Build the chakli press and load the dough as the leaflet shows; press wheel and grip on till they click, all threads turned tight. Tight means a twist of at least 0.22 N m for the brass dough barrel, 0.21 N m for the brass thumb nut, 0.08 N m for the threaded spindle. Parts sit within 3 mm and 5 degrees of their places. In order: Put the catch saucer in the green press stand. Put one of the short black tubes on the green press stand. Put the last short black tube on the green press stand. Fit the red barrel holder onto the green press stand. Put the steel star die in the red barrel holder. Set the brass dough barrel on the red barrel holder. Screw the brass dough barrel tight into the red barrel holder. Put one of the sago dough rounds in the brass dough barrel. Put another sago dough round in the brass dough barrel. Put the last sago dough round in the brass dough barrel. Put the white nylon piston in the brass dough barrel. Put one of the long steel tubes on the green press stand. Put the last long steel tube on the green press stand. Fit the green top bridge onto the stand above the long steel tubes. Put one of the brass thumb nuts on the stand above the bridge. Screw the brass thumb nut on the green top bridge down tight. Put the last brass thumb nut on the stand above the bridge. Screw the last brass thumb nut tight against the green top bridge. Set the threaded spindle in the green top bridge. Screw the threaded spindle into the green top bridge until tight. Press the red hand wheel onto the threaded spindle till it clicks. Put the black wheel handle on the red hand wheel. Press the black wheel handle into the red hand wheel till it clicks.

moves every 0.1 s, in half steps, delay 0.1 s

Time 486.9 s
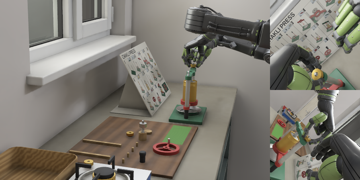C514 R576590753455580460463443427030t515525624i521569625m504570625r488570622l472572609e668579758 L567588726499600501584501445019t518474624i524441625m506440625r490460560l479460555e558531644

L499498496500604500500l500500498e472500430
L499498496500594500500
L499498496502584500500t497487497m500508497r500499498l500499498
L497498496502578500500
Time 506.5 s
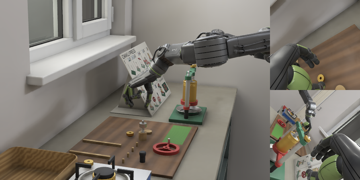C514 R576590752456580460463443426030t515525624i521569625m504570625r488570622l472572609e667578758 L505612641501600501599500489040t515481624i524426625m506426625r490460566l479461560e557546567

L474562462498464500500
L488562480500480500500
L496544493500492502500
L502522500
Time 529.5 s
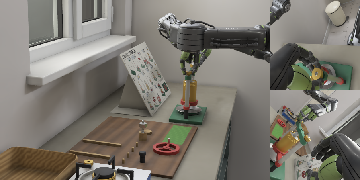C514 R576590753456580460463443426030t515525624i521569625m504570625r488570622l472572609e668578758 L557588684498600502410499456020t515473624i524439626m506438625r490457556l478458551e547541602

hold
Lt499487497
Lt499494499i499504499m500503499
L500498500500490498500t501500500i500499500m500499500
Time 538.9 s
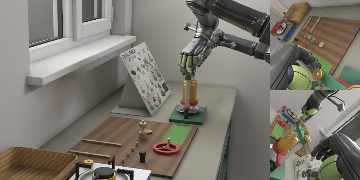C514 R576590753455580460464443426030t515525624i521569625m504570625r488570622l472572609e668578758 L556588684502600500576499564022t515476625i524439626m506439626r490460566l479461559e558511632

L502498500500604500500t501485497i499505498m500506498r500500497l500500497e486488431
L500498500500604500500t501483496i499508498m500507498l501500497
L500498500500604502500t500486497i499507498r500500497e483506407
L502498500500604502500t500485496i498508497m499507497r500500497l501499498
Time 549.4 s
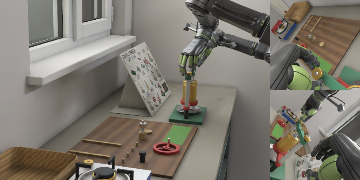C514 R576590753455580460464443427030t515525624i521569625m504570625r488570622l472572609e668578758 L556588684501600500567499574028t515475625i523432626m507432625r490460566l478461559e558513634

hold
Lt499500500i500505500m500504500l501500501
Lm500505500
Lt499500500i500506500
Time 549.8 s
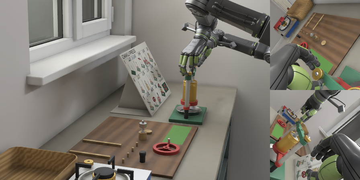C514 R576590753455580460464443426030t515525624i521569625m504570625r488570622l472572609e668578758 L556588684501600500566499575028t516475625i523433626m507432625r490460566l479461559e558513634

L501498496500502500500i500506500m500505500
L501498496500508500500i500506500m500505500
L500498498502546502500i500501500m500505500e498486480
L500500500502590502500t500495499i500503499m500501499
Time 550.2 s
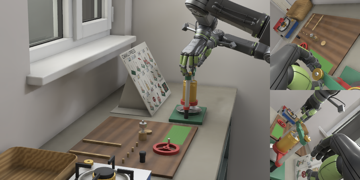C514 R576590753456580460463443426030t515525624i521569625m504570625r488570622l472572609e668578758 L556588683501600500568499573023t515476625i524439626m507438626r490460566l479461560e558513633

L502498500500614500500t500489498i499505498m500502498r500500498l500499498e487480435
L500498500498618500500t500484496i499508497m499504497r500500497l500500497
L500498500498618502500t500484496m499506497
L500498498500616502500r500500497l501500497e483510393
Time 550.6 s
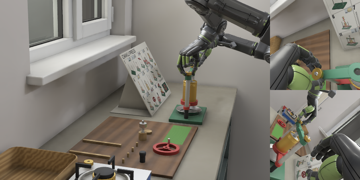C514 R576590753455580460464443426030t515525624i521569625m504570625r488570622l472572609e668578758 L556588684501600499600499506020t516474624i524439626m506438625r490460564l479461558e555509620

L500498498500614502500m500506498r500500497
L502498498500610502500l501499498e496518399
L500498498500596502500t500486497r500500497l500500498
L500498498500578500500e506502448
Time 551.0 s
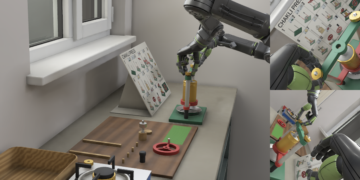C514 R576590752455580460463443426030t515525624i521569625m504570625r488570622l472572609e668578758 L556589684500600498570499429019t516473624i524439626m506438625r490460561l479461555e552512598

L500498498500568498500i498509497m500507497r500499497l500500498
L500498498500566500500
L500498498502562500500
L500498498502560500500t499487496r499499498l500499499e487550484
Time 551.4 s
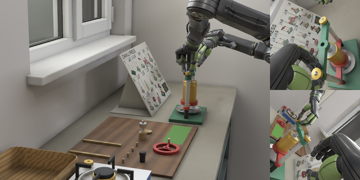C514 R576590753456580460463443426030t515525624i521569625m504570625r488570622l472572609e668578758 L557588685499600499522499402019t516473625i524439626m506438625r490459558l479460553e553512590

L500498498500560500500e480576490
L500498498500566500500e479586498
L502498498500576500500e481586518
L502498498500584500500r500498499l500499499e483590536
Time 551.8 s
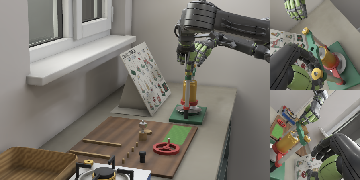C514 R576590752455580460463443426030t515525624i521569625m504570625r488570622l472572609e668578758 L557588685499600500469500405019t516473624i524439626m506438625r490458556l478459551e549530589

L502498498498594500500
L501498496498608502500
L502498498500586500500
L502498498500542500500
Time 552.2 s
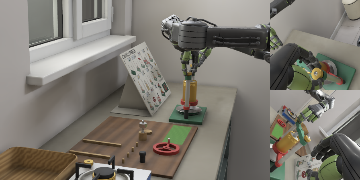C514 R576590752456580460463443426030t515525624i521569625m504570625r488570622l472572609e668578758 L557588684498600501419499441019t515473624i524439626m506438625r490457556l478458551e547539599

hold
hold
Lt500487497i498508498
L500498500500498500500t500494499i499504499m500503499
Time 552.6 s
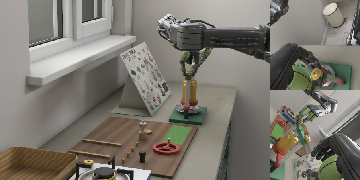C514 R576590752456580460464443426030t515525624i521569625m504570625r488570622l472572609e668578758 L557588684499600502410500457019t515473624i524440625m506438625r490457556l478458551e547540603

L500498500500490500500t500501500i500499500m500499500
L500498498500454500500t500502500i500498500m500497500
L500498500500418500500t500504500i500496500m500496500
L500498498500404500500t500504500i500496500m500496500
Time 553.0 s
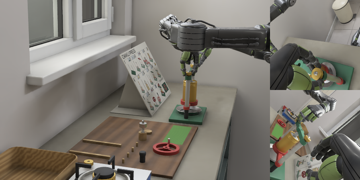C514 R576590753456580460463443426030t515525624i521569625m504570625r488570622l472572609e668578758 L557589684498600501422499437024t515475624i524437626m507435625r490457556l478458551e547540599

L500498498502406500500t500501500e511466443
L500496500502412498500
L500496502502420498500
L495496503502422500500
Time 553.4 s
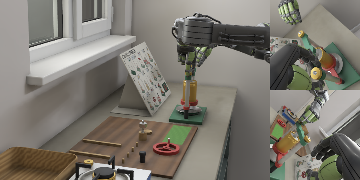C514 R576590752455580460464443426030t515525624i521569625m504570625r488570622l472572609e668579758 L557589684499600499478499402029t515477624i525434626m507432625r490457556l478458551e549534587

L491496504502422502500i498498500e504468499
L486496503500422502500i498497500e500470512
L484498501500420502500i498495500
L498500498500414500500i500496500m500499500r500501502l500501501
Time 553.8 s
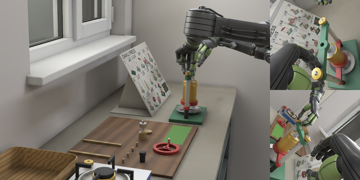C514 R575590753456580460463443427030t515525624i521569625m504570625r488570622l472572609e667578758 L556589685500600499540499408029t515477624i524433625m507432625r490457556l478458551e550528588

L502498498502406500500r500504504l501502505
L504496497502400500500i500497500e493486585
L504496497500396500500i500499500r500501506
L502498498498394500500l500500502e501488606
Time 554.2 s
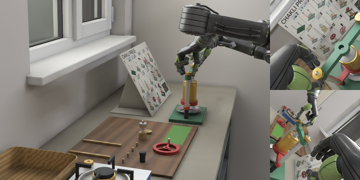C514 R576590752456580460464443426030t515525624i521569625m504570625r488570622l472572609e668578758 L556588684500600500586500449031t515477624i524430625m507431625r490460560l478460555e548527598

L502502498498394498500t500499500l500500502e509494606
L502500498500394498500i500501500r500500502e520470598
L503498495500394498500r500500502l500500502e535438595
L503494495498394498500r500500502e544432587
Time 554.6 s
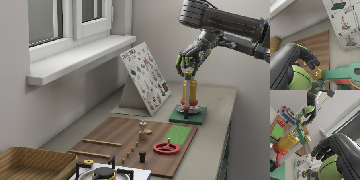C514 R576590753456580460463443426030t515525624i521569625m504570625r488570622l472572609e668578758 L556589684501600500597499525031t514477624i524430625m507431625r490460564l478461557e550523619

L504496497498398498500t501499500e541452573
L504496497500432500500l501500501
L502496498500474500500
L501500496
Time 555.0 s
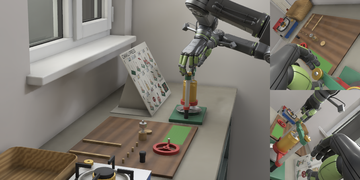C514 R576590753455580460463443427030t515525624i521569625m504570625r488570622l472572609e668578758 L556588684501600500566499575030t515476624i524431625m507431625r490459565l478461559e558513633

hold
hold
hold
Lt500495500i500505500m500505500r500500501l500500501
L502496498500502500500
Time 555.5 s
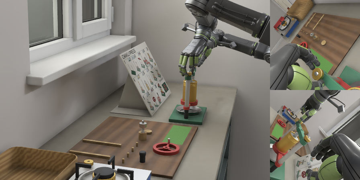C514 R576590753455580460464443426030t515525624i521569625m504570625r488570622l472572609e668578758 L556588684501600500566499575030t515476624i524431625m507431625r490459565l479461559e558513634

Lt500498500i500505500m500505500
L500496498500504500500t500501500i500505500m500505500
Li500505500m500505500
L500498498502510500500t500498500i500501500m500501500
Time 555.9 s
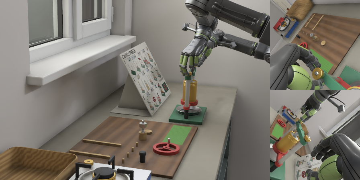C514 R576590753455580460463443426030t515525624i521569625m504570625r488570622l472572609e668578758 L556588684501600500567499574023t515474625i524436626m507437625r490459566l479461560e558513634

L500498500502550500500t501487497i499504498m499503498r500500498l500500499e498486478
L500498500500590500500t502477493i498508497m499507496r500500497l500500497
L500498500500598502500t503471490i498513495m499512494l501500497
L500496500500590502500t502473491r500500497e488488439
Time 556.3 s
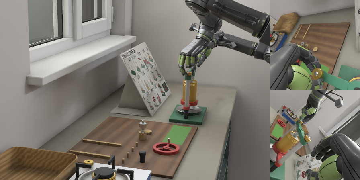C514 R576590753456580460464443427030t515525624i521569625m504570625r488570622l472572609e668579758 L556588684502600500589498546020t516472624i524437625m506438625r490459565l478461559e557511628

L498496500500584502500t502474491i498514496m500512495r500500497l501499498
L498496500500582500500l501500498
L500496500500582500500t501476492i498511497m500511496r500500497l500500498e487506423
L500498500500582502500t501473490i498512495m500512495l500500498
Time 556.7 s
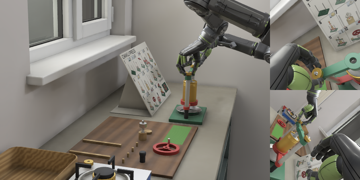C514 R576590752455580460463443426030t515525624i521569625m504570625r488570622l472572609e668578758 L556588684501600499598499482018t516472624i524438625m505439625r490459561l479460556e554510614

L500498500500582502500r500500497l500500498
L500498500500580500500t501475491i498511496m500510495l500499498e498516427
L500498500500580500500t502473490i497512496m500511495r500499497l500499498
L500498500500580500500t501473490
